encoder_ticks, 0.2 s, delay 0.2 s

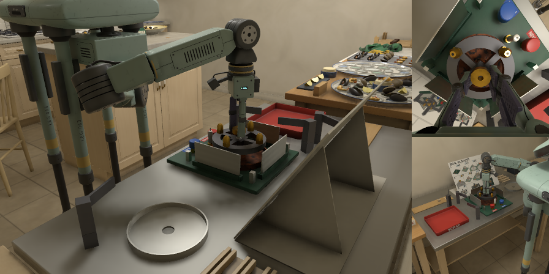R joints 52 104 -68 111 -68 104 -163, 645 45 110, 0 0 -100, -73 68 0, 35. Torso joints 554. Base. Camera 1114 -643 445, -60 70 -40, 76 64 -2
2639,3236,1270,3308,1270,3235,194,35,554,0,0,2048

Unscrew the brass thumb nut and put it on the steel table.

2649,3266,1293,3245,1292,3267,214,25,554,0,0,2048
